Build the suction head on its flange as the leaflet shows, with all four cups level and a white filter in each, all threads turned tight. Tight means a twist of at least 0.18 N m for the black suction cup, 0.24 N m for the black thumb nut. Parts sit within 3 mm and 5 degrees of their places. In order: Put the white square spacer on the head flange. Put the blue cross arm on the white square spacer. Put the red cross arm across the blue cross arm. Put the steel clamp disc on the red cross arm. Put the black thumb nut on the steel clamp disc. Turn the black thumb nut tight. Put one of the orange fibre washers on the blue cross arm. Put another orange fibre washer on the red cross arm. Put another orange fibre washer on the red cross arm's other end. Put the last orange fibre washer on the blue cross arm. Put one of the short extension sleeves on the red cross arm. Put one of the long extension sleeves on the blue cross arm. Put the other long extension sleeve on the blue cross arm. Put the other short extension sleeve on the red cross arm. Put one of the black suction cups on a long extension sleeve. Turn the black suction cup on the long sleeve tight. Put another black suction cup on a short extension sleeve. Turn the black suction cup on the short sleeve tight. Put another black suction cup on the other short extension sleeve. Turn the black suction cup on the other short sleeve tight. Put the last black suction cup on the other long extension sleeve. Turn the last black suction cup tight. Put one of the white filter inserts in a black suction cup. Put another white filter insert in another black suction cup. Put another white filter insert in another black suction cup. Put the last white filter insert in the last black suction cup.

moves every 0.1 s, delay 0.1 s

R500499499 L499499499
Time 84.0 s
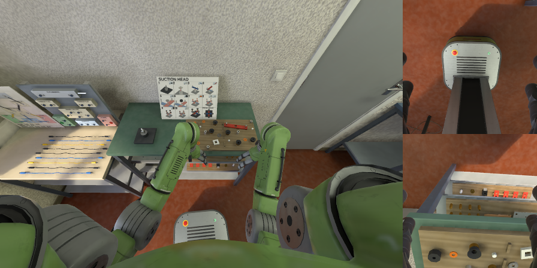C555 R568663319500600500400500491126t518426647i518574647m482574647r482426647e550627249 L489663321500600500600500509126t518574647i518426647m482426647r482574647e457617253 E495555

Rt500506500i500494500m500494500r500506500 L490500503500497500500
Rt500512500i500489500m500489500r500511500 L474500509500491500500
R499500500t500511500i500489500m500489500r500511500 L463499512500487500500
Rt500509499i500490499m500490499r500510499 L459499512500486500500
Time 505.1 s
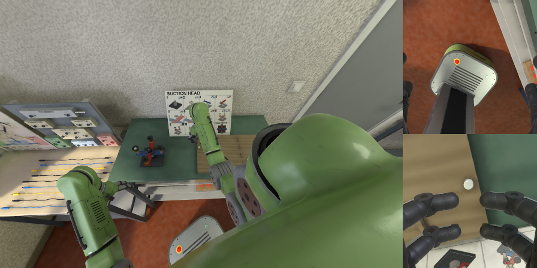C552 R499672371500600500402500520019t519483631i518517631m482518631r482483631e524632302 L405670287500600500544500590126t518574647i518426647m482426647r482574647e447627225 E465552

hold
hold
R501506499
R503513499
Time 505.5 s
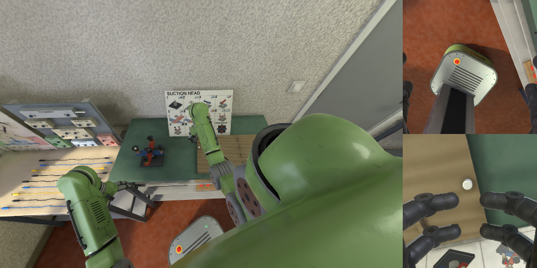C552 R498672371500600500402500520019t519483631i518517631m482518631r482483631e524632302 L405670287500600500544500590126t518574647i518426647m482426647r482574647e447627225 E465552

R502515499
R501513499
R500512499501500500500
R501511499
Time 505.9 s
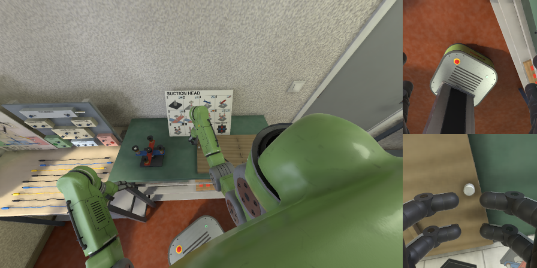C552 R499678371500600499402500520019t519483631i518517631m482518631r482483631e524634301 L405670287500600500544500590126t518574647i518426647m482426647r482574647e447627225 E465552

R501509498
R501506499
R500503499
hold
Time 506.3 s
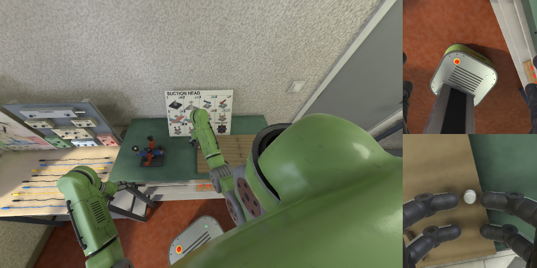C552 R499682371500600500402500520019t519483631i518517631m482518631r482483631e525636300 L405670287500600500544500590126t518574647i518426647m482426647r482574647e447627225 E465552

hold
Rt500504500i500497500m500497500r500503500
Rt500506500i500494500m500495500r500505500
Rm500495500r500505500
Rt500504500i500494500m500495500r500505500
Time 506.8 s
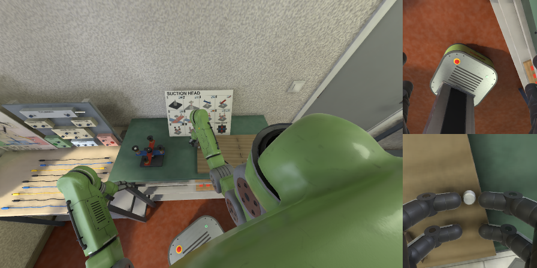C552 R499682371500600500402500520013t519486631i518515631m482515631r482485631e525636300 L405670287500600500544500590126t518574647i518426647m482426647r482574647e447627225 E465552

Rt500500499i500494500m500495500r500505500
Rt500498499i500499499m500495500r500505500
Rm500495500r500505500
Rm500495500r500505500
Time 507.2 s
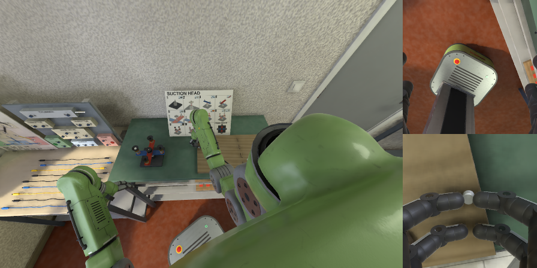C552 R499682371500600500402500520007t519487631i518511632m482510631r482491631e525636300 L405670287500600500544500590126t518574647i518426647m482426647r482574647e447627225 E465552

Rt500502499i500495498m500498498r500502498
Rt500505498i500492497m500495496r500505496
hold
Ri500493497
Rt500505498
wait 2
R500497499
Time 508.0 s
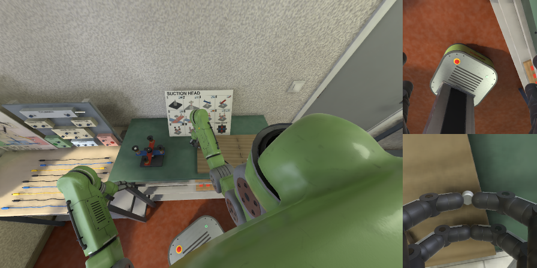C552 R499682371500600500402500520007t519487631i518510631m482506630r482494629e525636300 L405670287500600500544500590126t518574647i518426647m482426647r482574647e447627225 E465552

R500494499
R499487498
R496480497
R484474492
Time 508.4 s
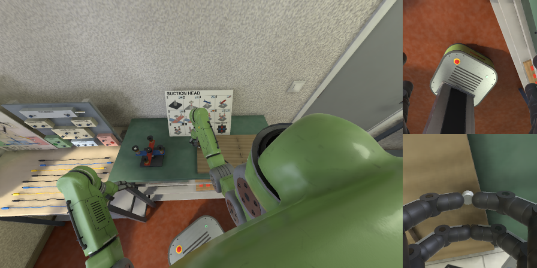C552 R499678370500600500402500520006t519487631i518510631m482506630r482494629e525635300 L405670287500600500544500590126t518574647i518426647m482426647r482574647e447627225 E465552

R472471486
R461473481
R455477479
R453481478
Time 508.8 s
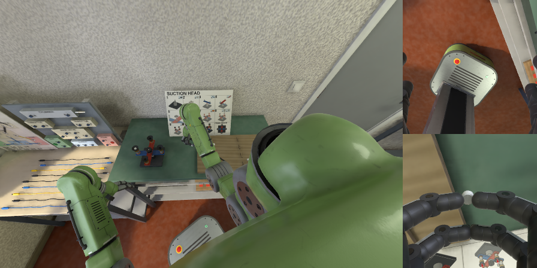C552 R486667365500600501402500520006t519487631i518510631m482506630r482494629e521631300 L405670287500600500544500590126t518574647i518426647m482426647r482574647e447627225 E465552

R452483478
R452484477
R452485477
R452485477
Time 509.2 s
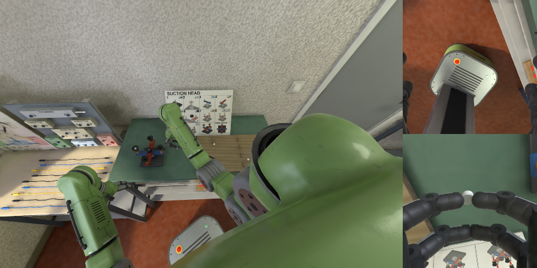C552 R466661356501600501402500520006t519487631i518510631m482506630r482494629e513627300 L405670287500600500544500590126t518574647i518426647m482426647r482574647e447627225 E465552

R452486477
R452487477500499501500
R452489477
R453491478
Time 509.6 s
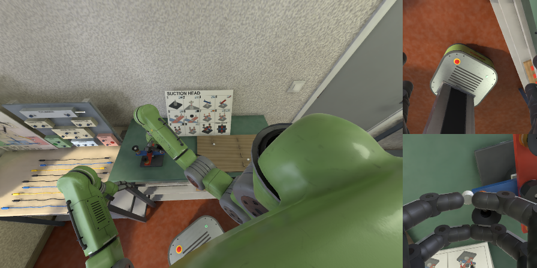C552 R446656347501600501402501519006t519487631i518510631m482506630r482494629e502621300 L405670287500600500544500590126t518574647i518426647m482426647r482574647e447627225 E465552

R457494479
R468501484
R481506490
R493505496
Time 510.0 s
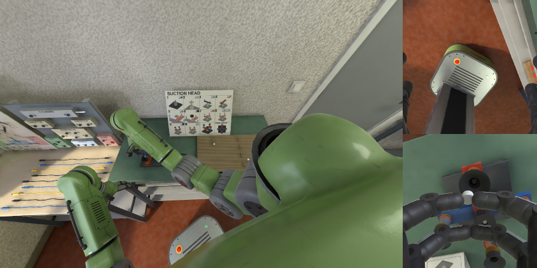C552 R430655339501600500402501519006t519487631i518510631m482506630r482494629e491619300 L405670287500600500544500590126t518574647i518426647m482426647r482574647e447627225 E465552

hold
hold
hold
hold
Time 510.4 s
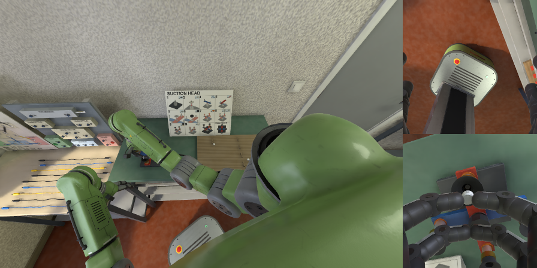C552 R428656339500600500402500519006t519487631i518510631m482506630r482494629e489620299 L405670287500600500544500590126t518574647i518426647m482426647r482574647e447627225 E465552

R501500499
R501501499
R501504499
R502505499
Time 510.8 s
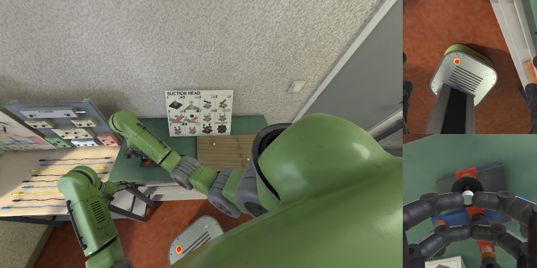C552 R429656338500600500402500519006t519487631i518510631m482506630r482494629e490620299 L405670287500600500544500590126t518574647i518426647m482426647r482574647e447627225 E465552

R502504499
R502504499
R501503499
R501502499
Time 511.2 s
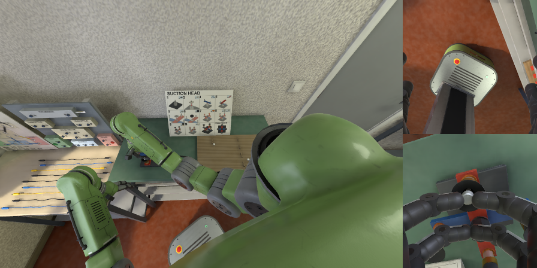C552 R429659338500600500402500519006t519487631i518510631m482506630r482494629e490622299 L405670287500600500544500590126t518574647i518426647m482426647r482574647e447627225 E465552

Re500494500
hold
hold
R501499500
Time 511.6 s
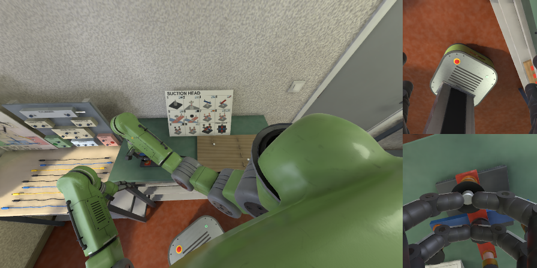C552 R429659338500600500402500519006t519487631i518510631m482506630r482494629e490622299 L405670287500600500544500590126t518574647i518426647m482426647r482574647e447627225 E465552

hold
Re499494501
hold
hold
R501499499
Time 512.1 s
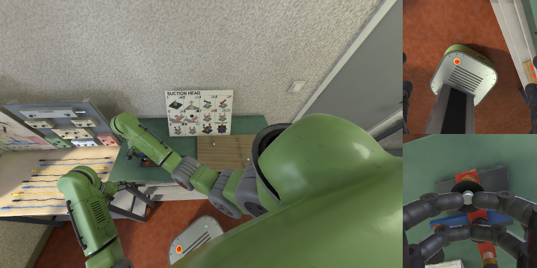C552 R429659338500600500402500519006t519487631i518510631m482506630r482494629e490621299 L405670287500600500544500590126t518574647i518426647m482426647r482574647e447627225 E465552

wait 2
Rt500502499i500496498m500498499r500502499
Rt500501500i500499500m500499500r500501500
Rt500499500i500501500m500501500r500499500
Rt500498500i500502500m500502500r500498500
Rt500497500i500503500m500502500r500498500
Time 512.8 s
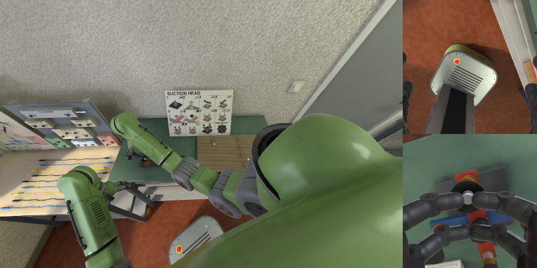C552 R429659338500600500402500519007t519487631i518510631m482507630r482493630e490621299 L405670287500600500544500590126t518574647i518426647m482426647r482574647e447627225 E465552

Rt500497500i500505500m500506500r500493500
Rt500499499m500506500
hold
Ri500502500
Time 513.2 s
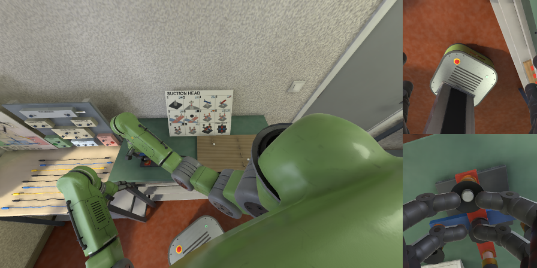C552 R429659338500600500402500519014t519484631i518514631m482512630r482488630e490621299 L405670287500600500544500590126t518574647i518426647m482426647r482574647e447627225 E465552

hold
hold
Rt500500501
hold
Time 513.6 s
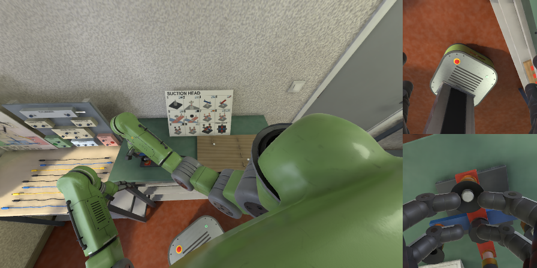C552 R429659338500600500402500519015t519484630i518515631m482514630r482486630e490621299 L405670287500600500544500590126t518574647i518426647m482426647r482574647e447627225 E465552

hold
hold
hold
R502499500
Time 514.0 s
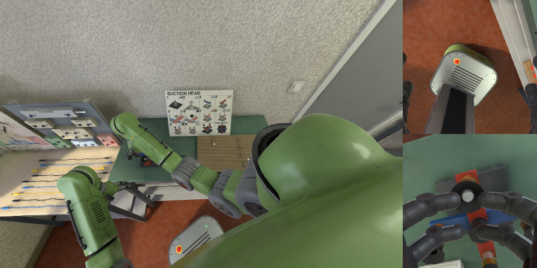C552 R429659338500600500402500519015t519484631i518516631m482514630r482486630e490621299 L405670287500600500544500590126t518574647i518426647m482426647r482574647e447627225 E465552

hold
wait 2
R504493501i500499500
R509488503500501500500t500498500i500502500m500503501r500497501
R522487508500504500500
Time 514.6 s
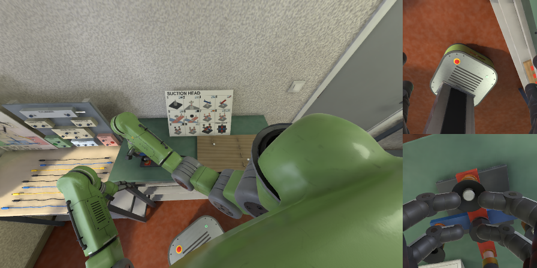C552 R429658339500600500402500519015t519484631i518516631m482514630r482486630e491621299 L405670287500600500544500590126t518574647i518426647m482426647r482574647e447627225 E465552

R536491514499506500500
R546496519499507500500
R550500522500507499500m500501500r500499500
R552504522500508499500
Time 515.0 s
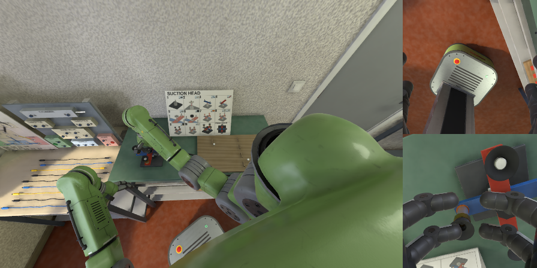C552 R442654344499600500403499526019t519482631i518517631m482517631r482483631e499620300 L405670287500600500544500590126t518574647i518426647m482426647r482574647e447627225 E465552

R552505522500509499500
R552506520500509499500
R552506519500508499500
R553506516500508499500
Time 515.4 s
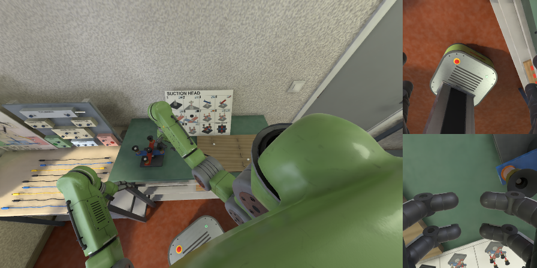C552 R463656353500600500407500537019t519482631i518518631m482517631r482482631e510622299 L405670287500600500544500590126t518574647i518426647m482426647r482574647e447627225 E465552

R554506513500508499500
R555506510500508499500
R555506507500508499500
R556507504500509499500
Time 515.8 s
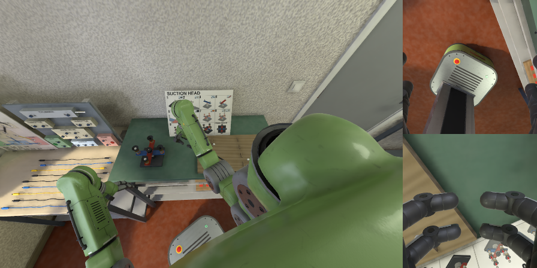C552 R485659359500600500412500547019t519482631i518518631m482517631r482482631e520624297 L405670287500600500544500590126t518574647i518426647m482426647r482574647e447627225 E465552

R556506502500509499500
R555506499500508499500
R555506496500508499500
R555506493500508499500
